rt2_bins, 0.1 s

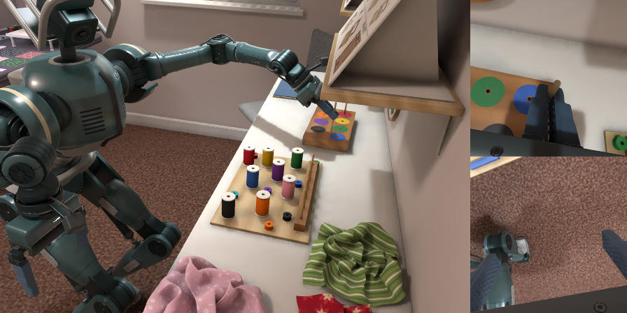R 336 -423 60, 0 0 -100, 0 -100 0, 110. L 684 316 111, 76 2 -64, 2 -100 0, 4. Base. Camera 793 -769 571, -31 81 -50, 93 37 3

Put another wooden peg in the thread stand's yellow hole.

0 128 128 128 128 128 128 0 129 146 127 128 128 129 255 128 128 128
